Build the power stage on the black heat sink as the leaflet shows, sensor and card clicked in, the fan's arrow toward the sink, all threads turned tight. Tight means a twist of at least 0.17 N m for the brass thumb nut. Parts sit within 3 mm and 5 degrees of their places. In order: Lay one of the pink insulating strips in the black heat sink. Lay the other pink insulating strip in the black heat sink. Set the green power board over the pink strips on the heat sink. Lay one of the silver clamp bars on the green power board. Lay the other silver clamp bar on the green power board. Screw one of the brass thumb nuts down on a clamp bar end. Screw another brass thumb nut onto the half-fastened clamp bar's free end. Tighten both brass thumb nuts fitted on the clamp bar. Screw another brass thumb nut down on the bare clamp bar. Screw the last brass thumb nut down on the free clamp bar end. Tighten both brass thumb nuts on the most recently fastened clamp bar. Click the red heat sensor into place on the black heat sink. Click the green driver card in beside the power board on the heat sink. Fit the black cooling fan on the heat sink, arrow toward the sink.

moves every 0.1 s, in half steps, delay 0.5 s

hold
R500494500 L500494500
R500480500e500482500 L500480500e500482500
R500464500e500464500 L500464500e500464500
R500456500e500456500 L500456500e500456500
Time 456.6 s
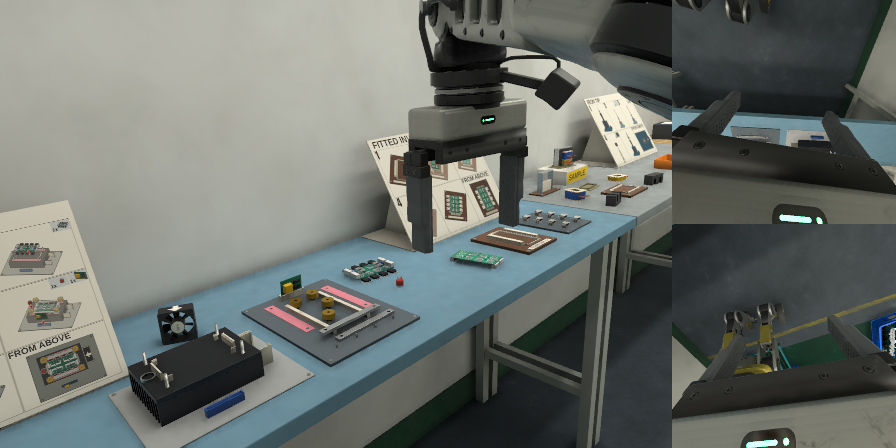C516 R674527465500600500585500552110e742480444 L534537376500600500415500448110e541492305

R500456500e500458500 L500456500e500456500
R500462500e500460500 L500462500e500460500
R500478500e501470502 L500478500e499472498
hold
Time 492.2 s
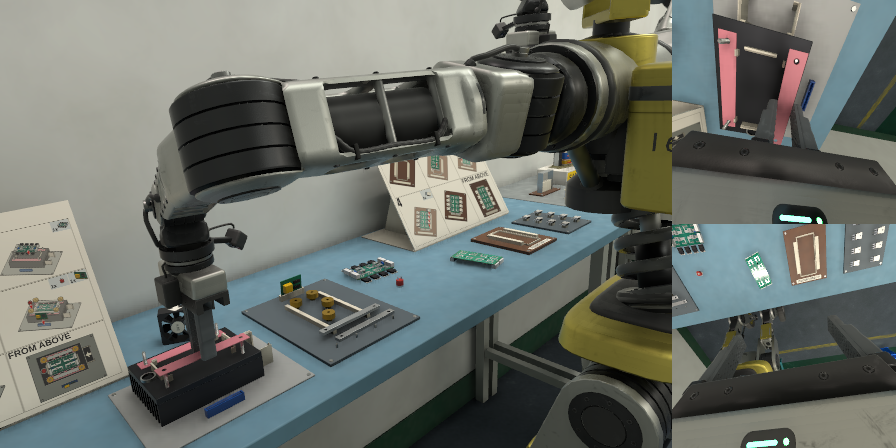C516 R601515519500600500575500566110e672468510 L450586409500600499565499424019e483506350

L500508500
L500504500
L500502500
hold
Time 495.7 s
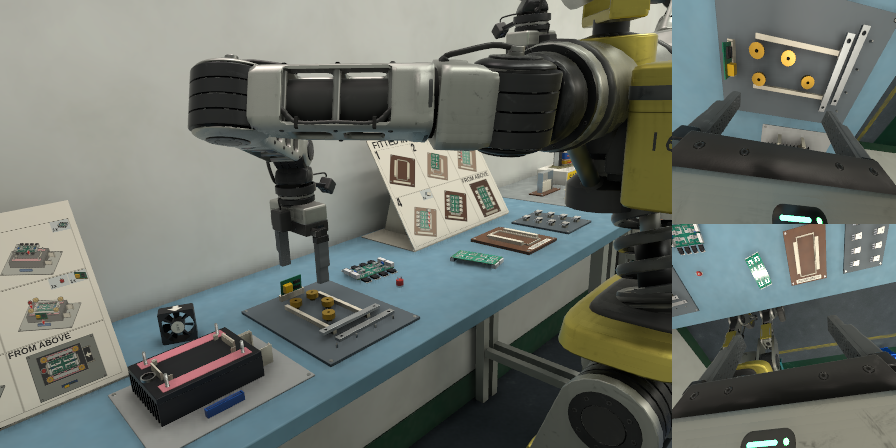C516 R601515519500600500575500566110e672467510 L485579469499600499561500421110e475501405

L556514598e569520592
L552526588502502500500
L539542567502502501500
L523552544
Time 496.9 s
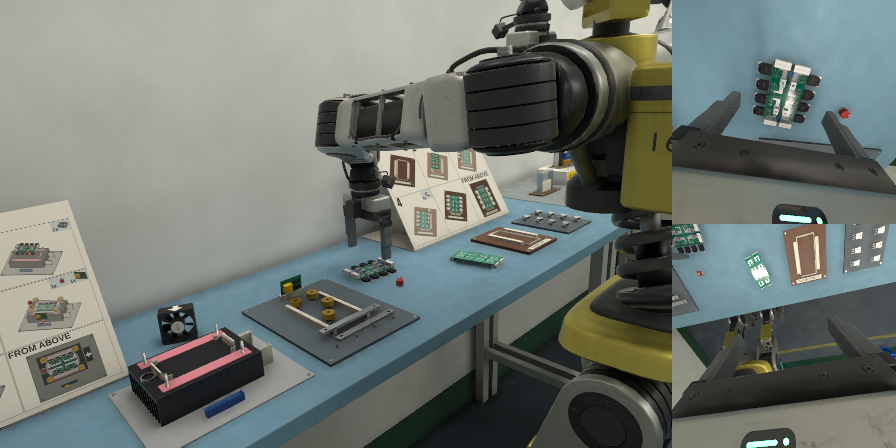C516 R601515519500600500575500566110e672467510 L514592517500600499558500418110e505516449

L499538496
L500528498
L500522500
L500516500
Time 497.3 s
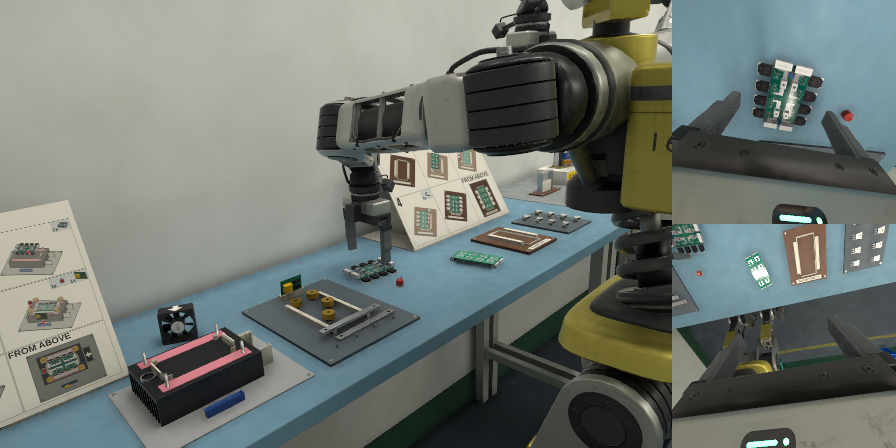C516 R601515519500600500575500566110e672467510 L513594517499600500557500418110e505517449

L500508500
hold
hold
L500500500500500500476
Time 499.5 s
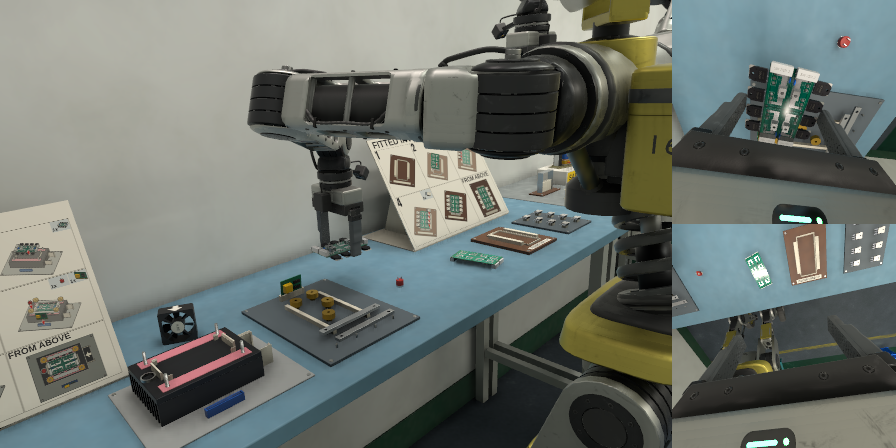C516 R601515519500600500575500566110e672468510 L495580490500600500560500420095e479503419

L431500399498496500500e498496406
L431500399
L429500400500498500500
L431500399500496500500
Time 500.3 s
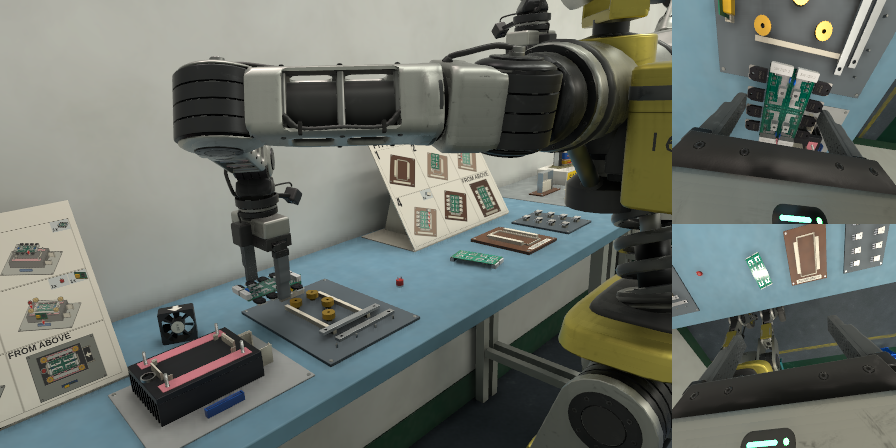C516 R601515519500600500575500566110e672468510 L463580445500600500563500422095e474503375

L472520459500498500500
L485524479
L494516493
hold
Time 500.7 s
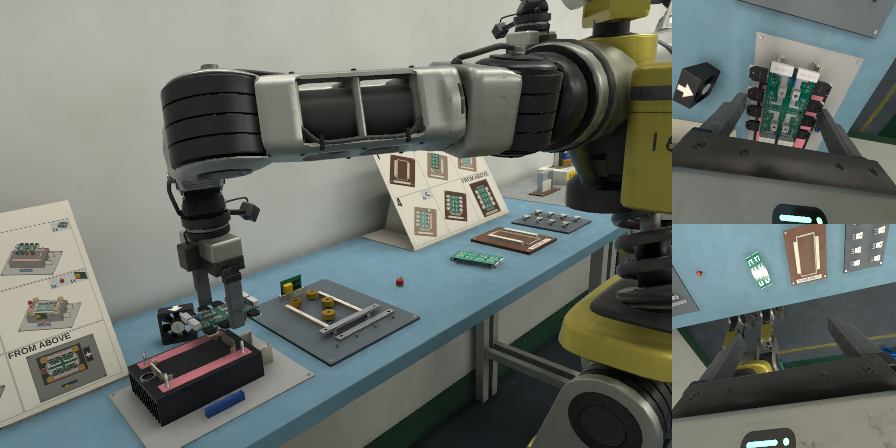C516 R601515519500600500575500566110e672468510 L449581424500600500564500423095e478505361

L500500502
hold
L500500500
L500502500
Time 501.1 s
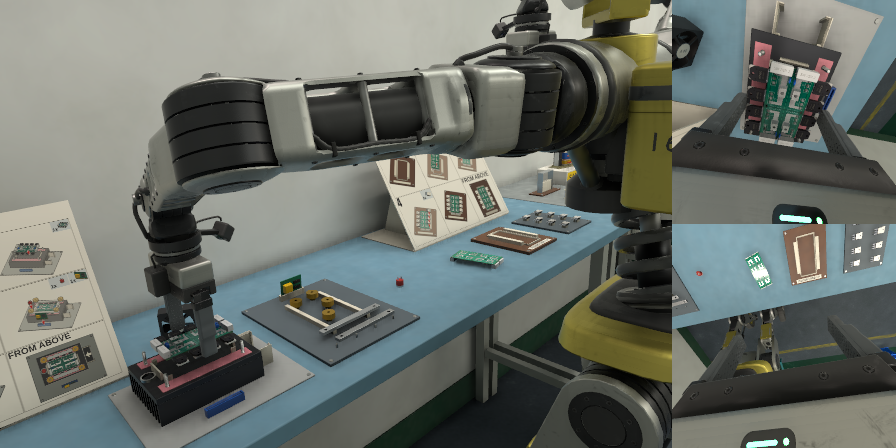C516 R601515519500600500575500566110e672467510 L444585416500600500565500424095e479506359

L500506500
L500510502
Re498500500 L500514500e498496507
L500514500
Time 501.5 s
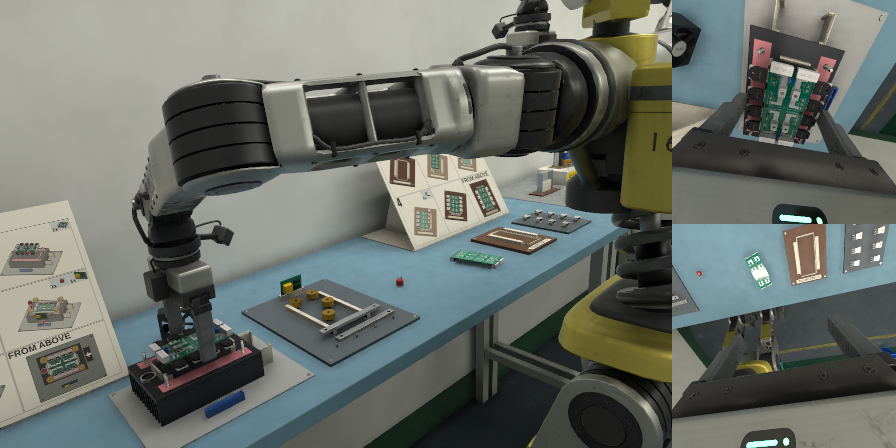C516 R601515519500600500575500566110e672467510 L444586417500600500565500424095e479506359

L500512500
L502512500
L500508500
hold
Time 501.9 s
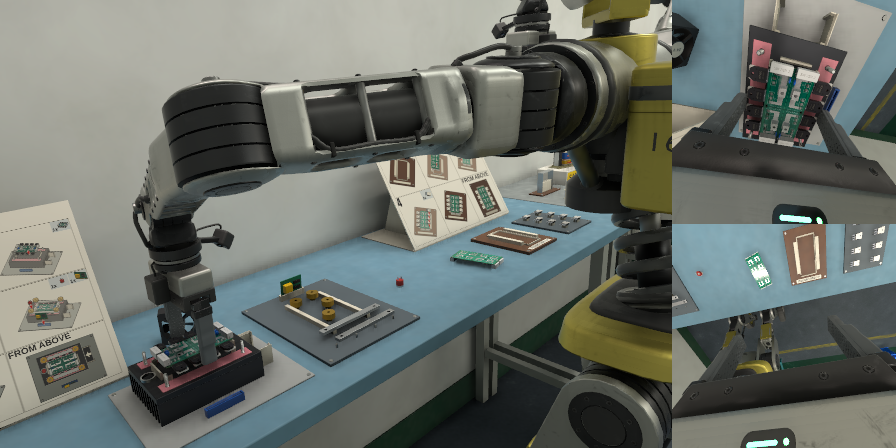C516 R601515519500600500575500566110e672467510 L444587417500600500565500424095e479507359

hold
hold
L500500500500500500510
L500500500500500500509
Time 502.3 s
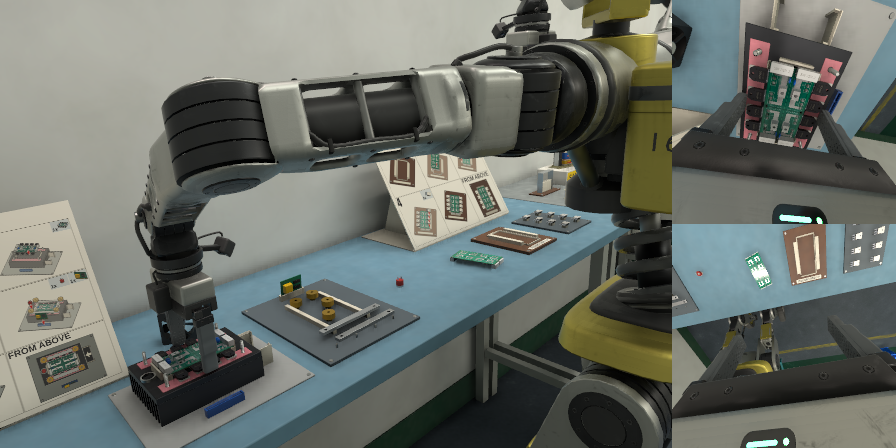C516 R601515519500600500575500566110e672468510 L444590417500600500565500424095e478506360

hold
hold
L500492500
L500476500
L500466500
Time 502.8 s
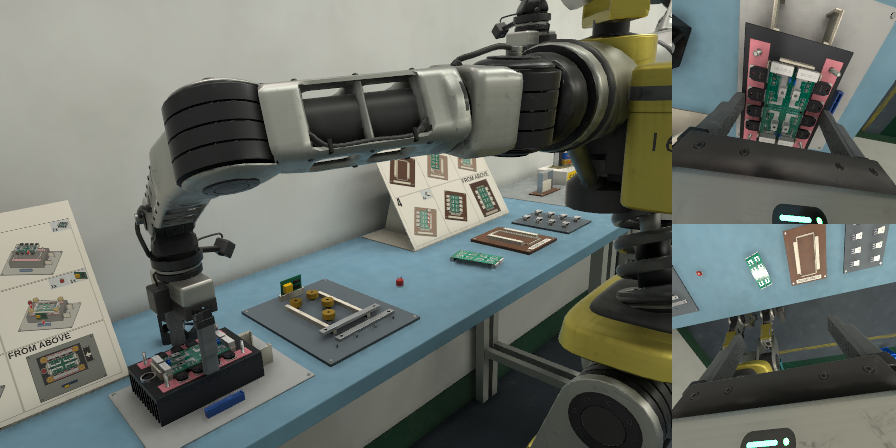C516 R601515519500600500575500566110e672468510 L444590417500600500565500424104e478507360

L500464500
L500470500
hold
hold
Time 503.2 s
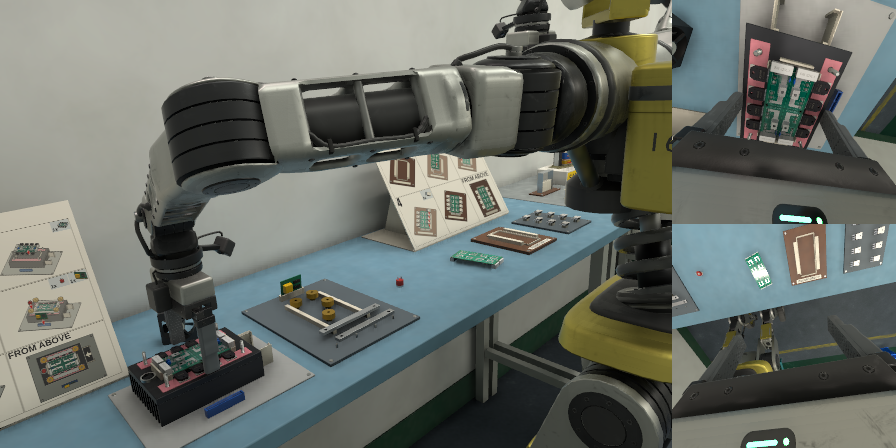C516 R601515519500600500575500566110e672468510 L444589417500600500565500424104e478506360

hold
L520494514500500500460
L544488529500500500460
L570490545500500500460
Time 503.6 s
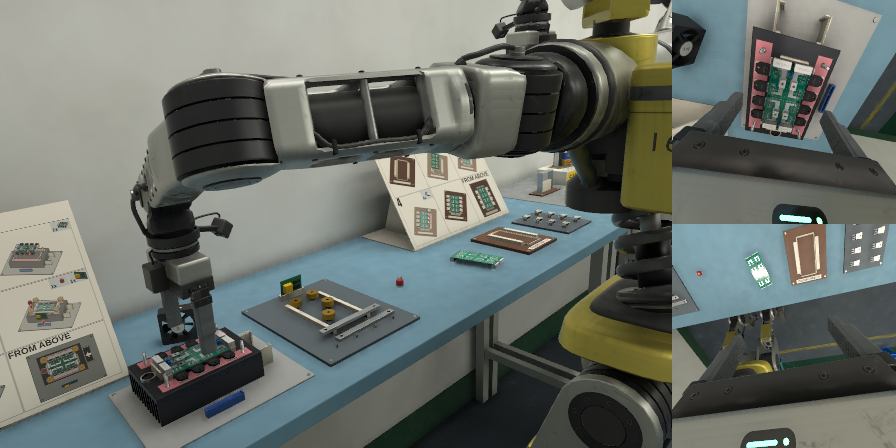C516 R601515519500600500575500566110e672468510 L444582417500600500565500424104e479505358

L590494557500500500460e493492520
L602498564500500500474e486492536
L607500567500498500500e483490549
L609500568
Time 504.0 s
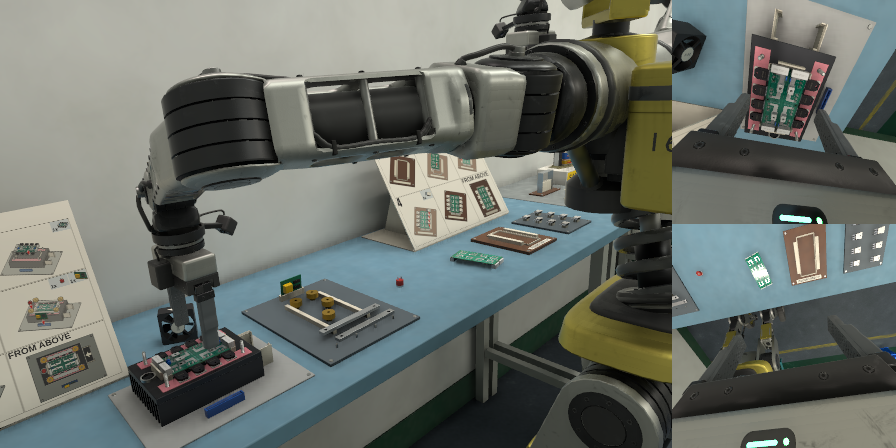C516 R601515519500600500575500566110e672468510 L448581420500600500565500424064e479505358

L607500569
L604506566
L596514559e488498589
L580528549
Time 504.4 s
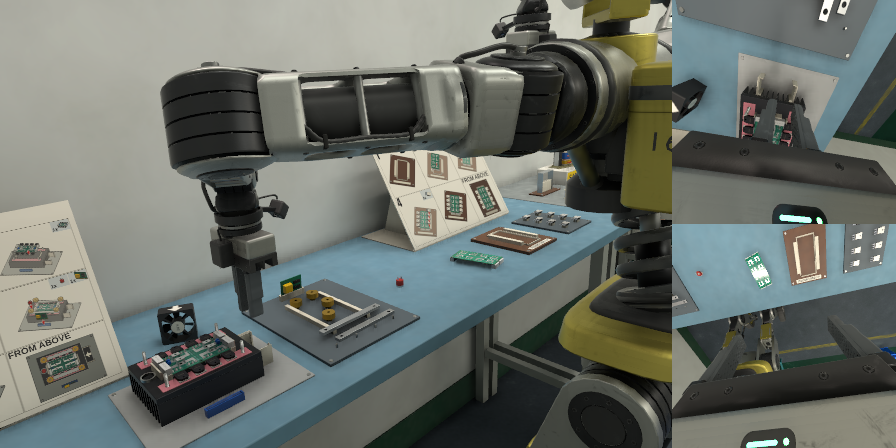C516 R601515519500600500575500566110e672467510 L470580433500600500565500424021e476503365

L560540537
L534542523501498498500
L514536509
L505522503
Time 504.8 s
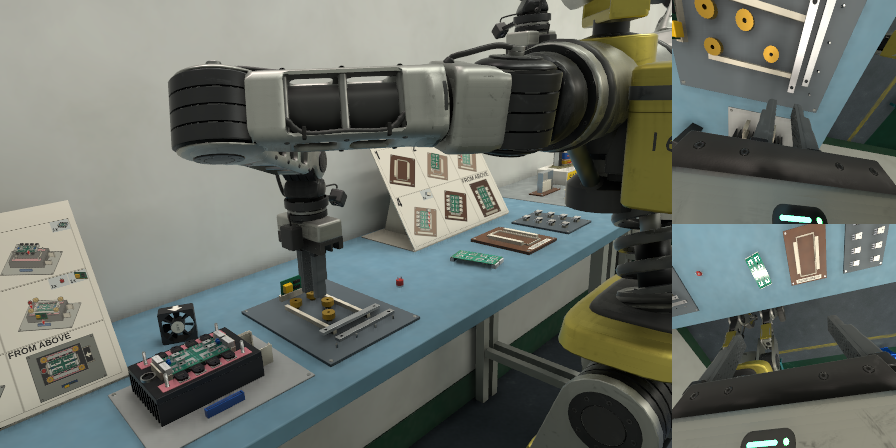C516 R601515519500600500575500566110e672467510 L490581446499600500566500425021e473503378

hold
hold
hold
L500518498
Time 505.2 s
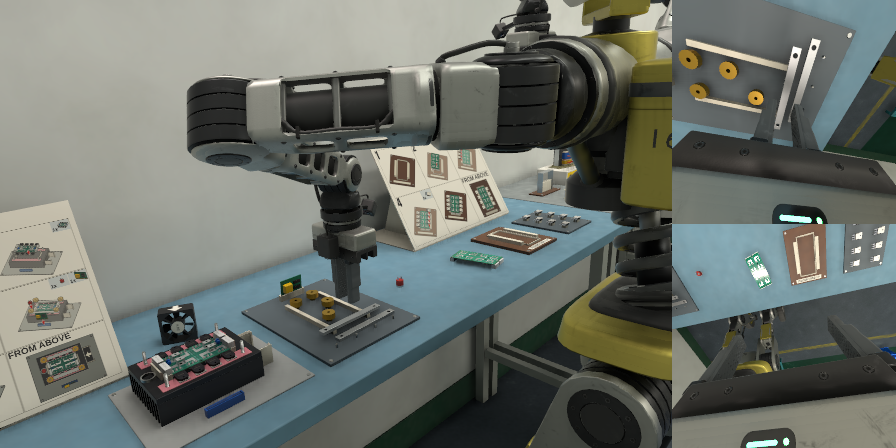C516 R601515519500600500575500566110e672467510 L501590453500600500566500425021e473507393

L500536498
L500536500
L500524500
L500512500
hold
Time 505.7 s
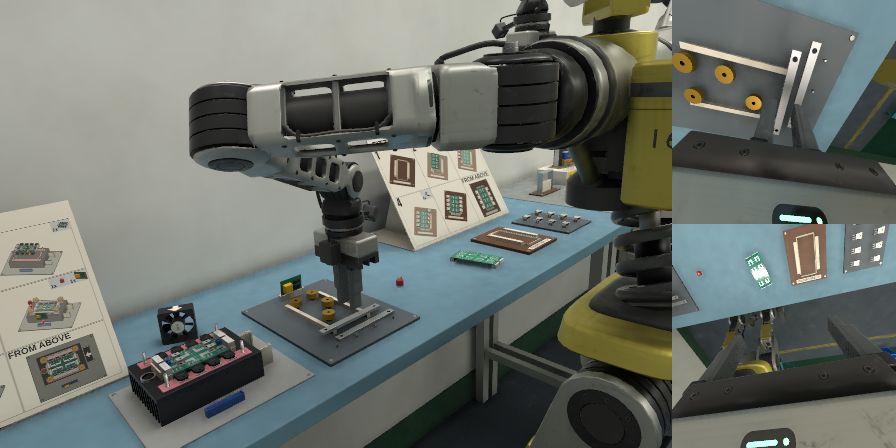C516 R601515519500600500575500566110e672467510 L502591453500600500566500425021e473507394

hold
hold
L500500500500500500486
hold
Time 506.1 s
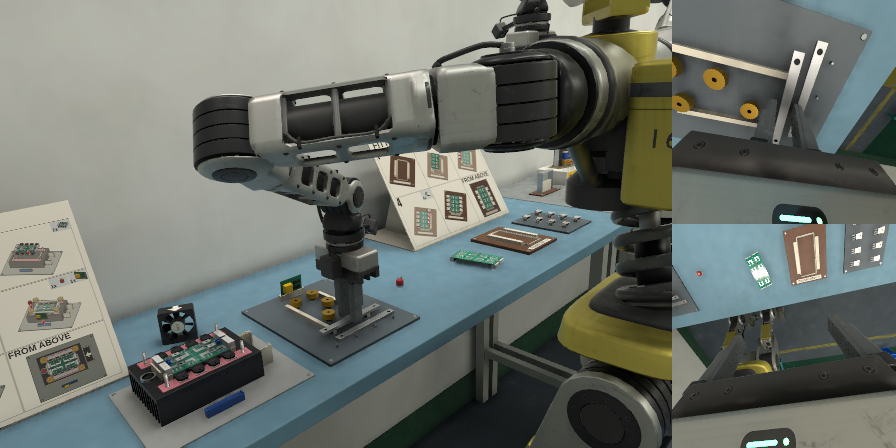C516 R601515519500600500575500566110e672467510 L501598453500600500566500425021e473511395

hold
hold
L500486498e498484499
L498464499
L484440494
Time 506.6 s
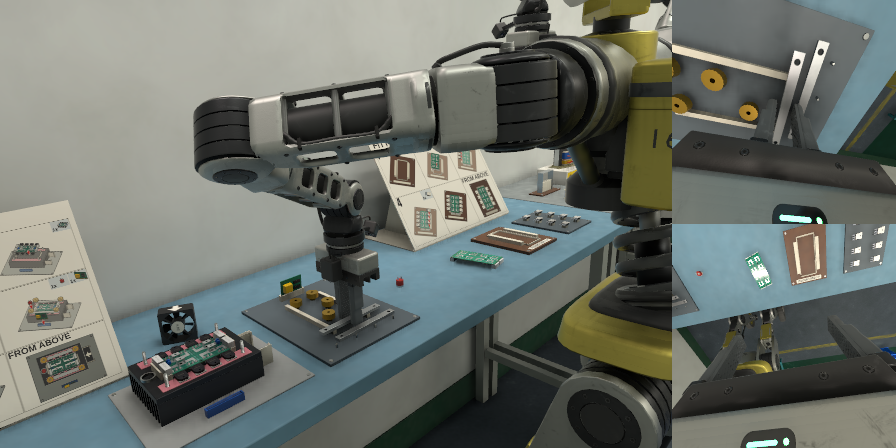C516 R601515519500600500575500566110e672467510 L501598453500600500566500425011e473511395

L463422484
L435430470
L408452460e505476427
L394476453498502500500e508488430
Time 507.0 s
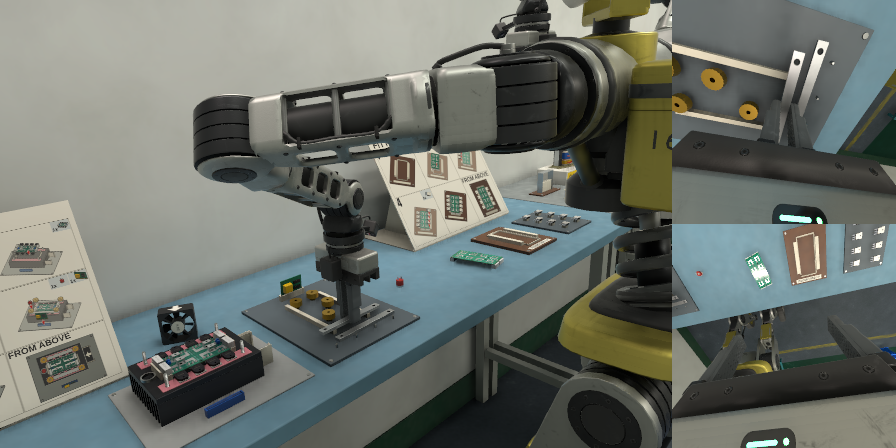C516 R601515519500600500575500566110e672469510 L501597453500600500566500425011e473508394

L389492450499502502500
L389500448
L387498451
L391502450
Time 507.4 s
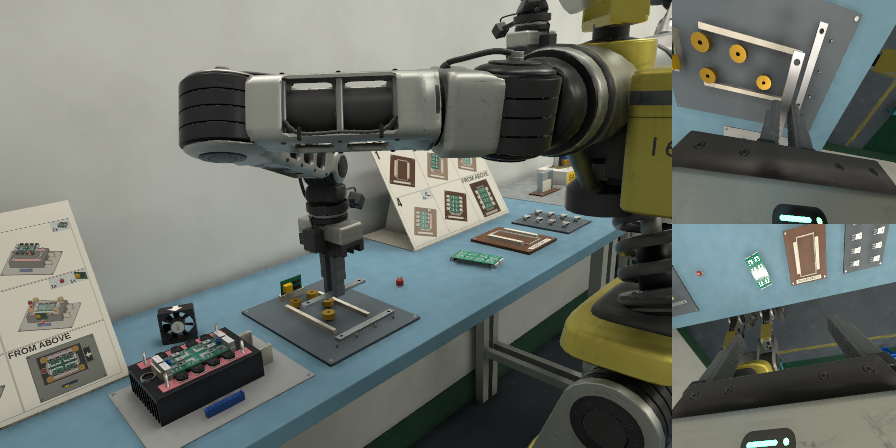C516 R601515519500600500575500566110e672467510 L491582448501600500566500425011e473502380

L396502453
L408504458
L421508463e501498504
L440514473
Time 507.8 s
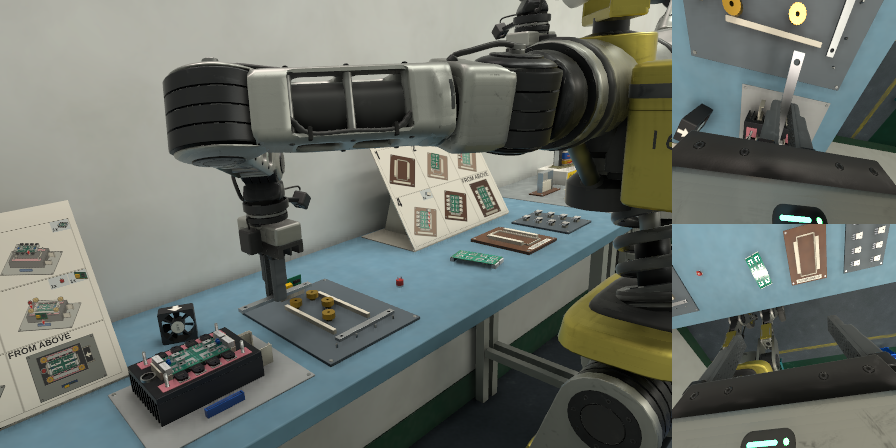C516 R601515519500600500575500566110e672467510 L466580437500600500566500425011e475503368

L461518485500502502500
L482518492
L493508498
hold
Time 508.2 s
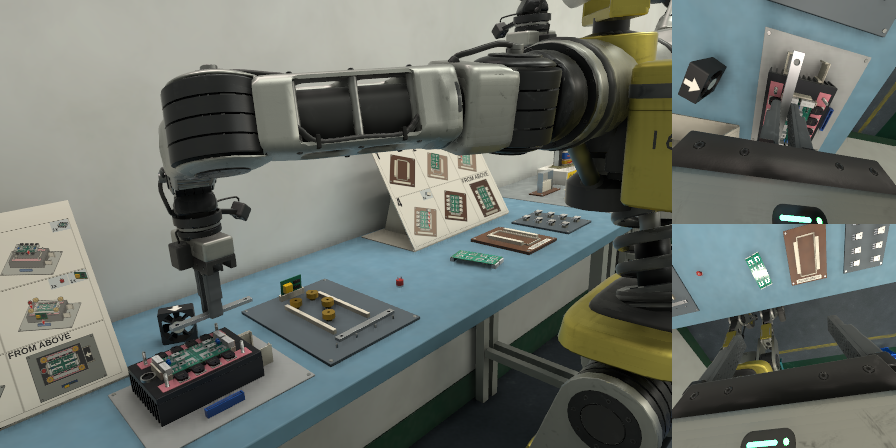C516 R601515519500600500575500566110e672468510 L445581427500600500566500425011e476504367

hold
L500502500
L500506500
L500512502
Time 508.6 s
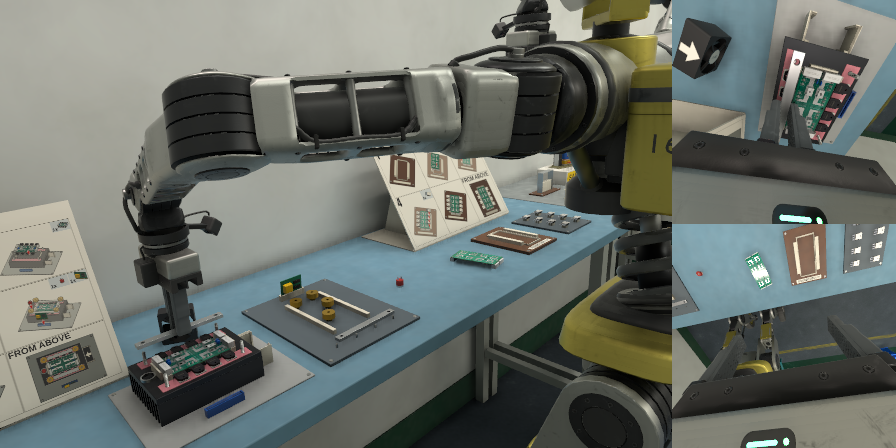C516 R601515519500600500575500566110e672468510 L437584424500600500565500424011e475505368

L500514502
L500516500
L500516498
L500514500
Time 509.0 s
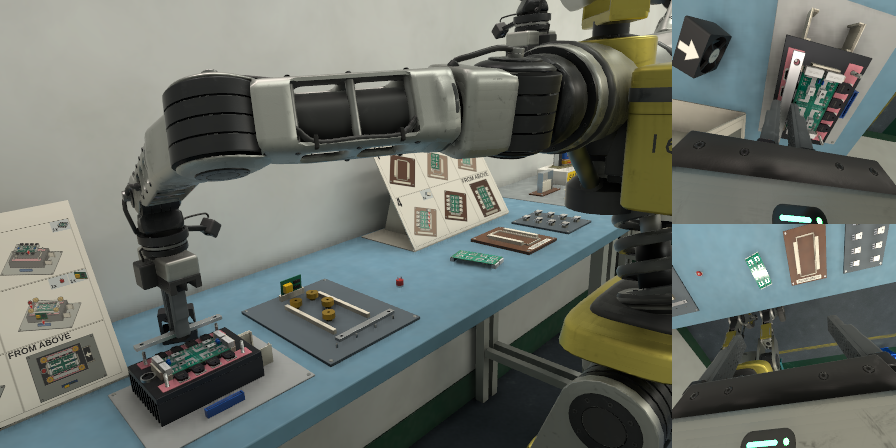C516 R601515519500600500575500566110e672468510 L437585424500600500565500424011e475505368

L500508502
L500504500
hold
hold
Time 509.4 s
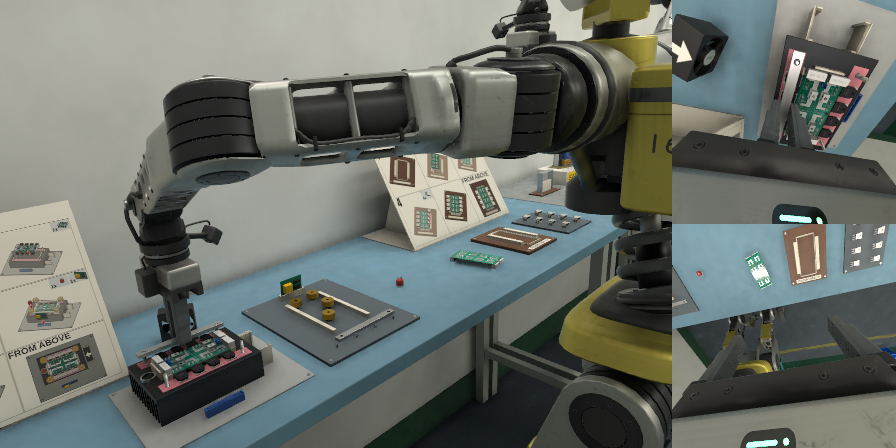C516 R601515519500600500575500566110e672468510 L437588424500600500565500424011e475506369

L500502500500500500510
hold
hold
hold
L502488501498502500500
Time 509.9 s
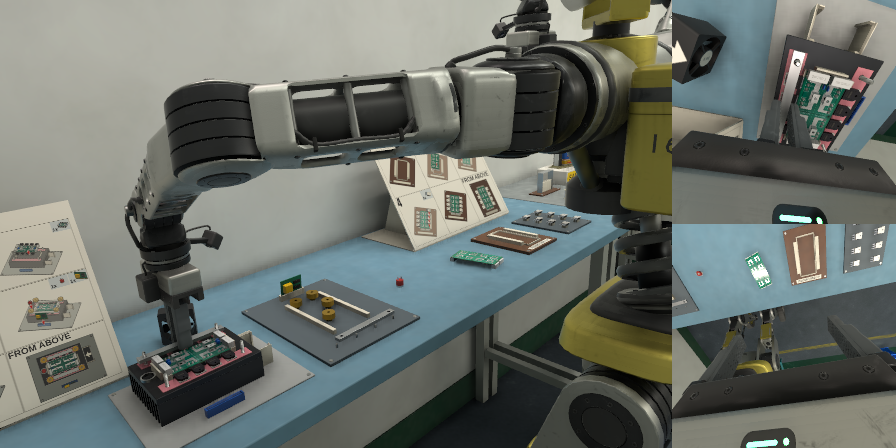C516 R601515519500600500575500566110e672468510 L437589424500600500565500424011e475507369

L509466502500504500500
L527458510500528500500
L552464520500566500500
L570476526500594500500e505488486
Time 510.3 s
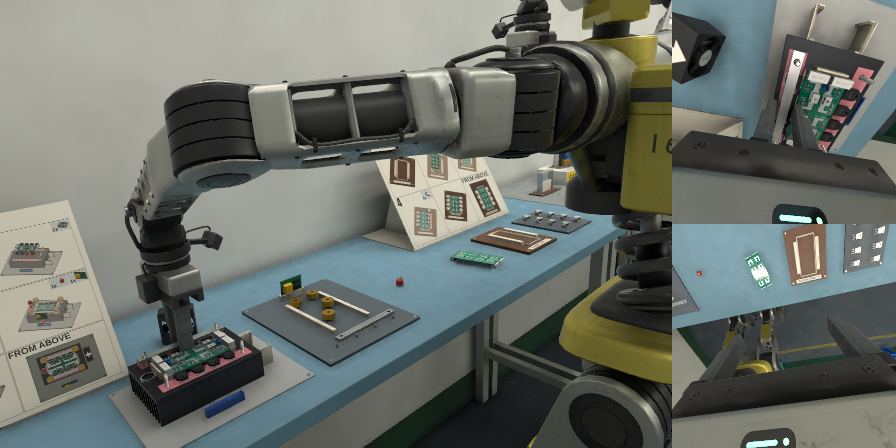C516 R601515519500600500575500566110e672468510 L437590424500600500565500424021e475507369

L579488528500602500500e502490493
L581496530500602500500e500496500
L583500529498602499500e498498507
L583500529500602498500e496496511
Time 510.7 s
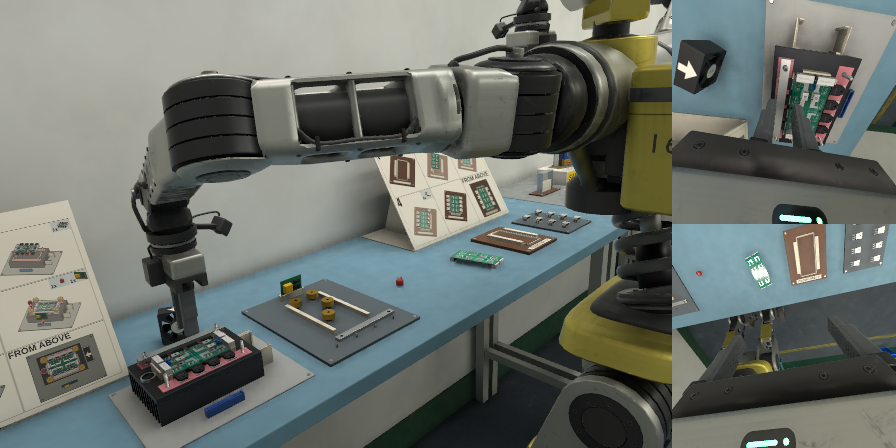C516 R601515519500600500575500566110e672468510 L443582427500600500544500410021e476505366

L582500532500602498500e494498518
L582500532500602500500e492496529
L581500530500602500500e492494529
L581500530500602500500e492498535
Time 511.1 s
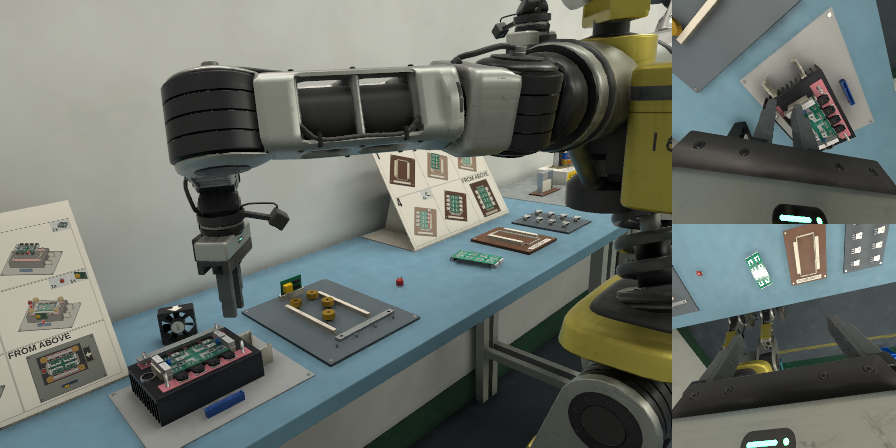C516 R601515519500600500575500566110e672467510 L461580433499600500468500405021e476503366

L583502529500602498500e492498543
L581508530500602498500e490496554
L579518528500602500500e492498560
L570532526500598500500e495508563
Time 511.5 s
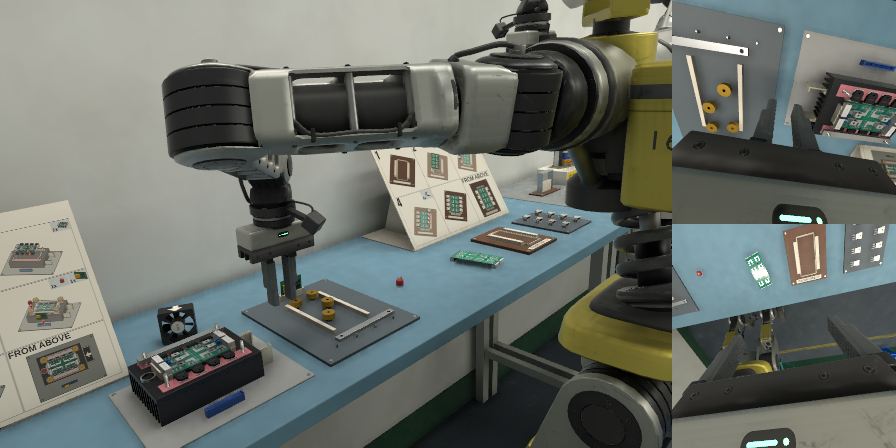C516 R601515519500600500575500566110e672467510 L479580440499600501410499456021e475502371

L554544520500590498500e497516554
Re500502500 L536544514501566498500e500516543
L518542506502532500500
L506530501500510500500
